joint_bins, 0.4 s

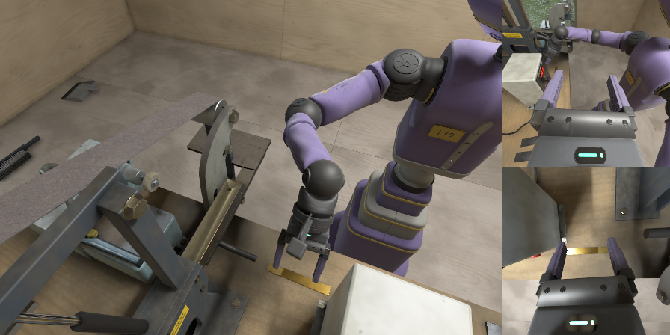R joints 73 52 -53 89 -122 76 25, 509 -250 127, 57 1 -82, 7 -100 3, 63. L joints 77 44 -21 86 -41 90 -40, 349 121 369, -16 -98 -15, -99 16 -4, 68. Torso joints 310. Camera 705 -243 649, -57 -26 -78, -39 92 -3

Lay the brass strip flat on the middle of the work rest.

124 131 133 110 171 115 47 236 128 128 128 128 128 128 128 255 128
